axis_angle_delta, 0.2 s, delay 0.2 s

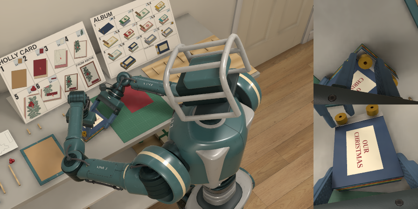R 565 -19 837, 7 80 -59, 100 -8 0, 95. L 544 87 867, 0 0 -100, 91 41 0, 30. Base. Camera -358 760 2287, 40 -52 -75, -78 -62 1

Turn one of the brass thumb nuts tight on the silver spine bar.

right position: 0.0 0.0 0.0; rotation: -0.58 -0.80 0.15 0.1; gripper: 8.5
left position: 0.0 0.0 0.0; rotation: 0.04 0.04 1.00 1.0; gripper: 1.0
base: 0.0 0.0 0.0
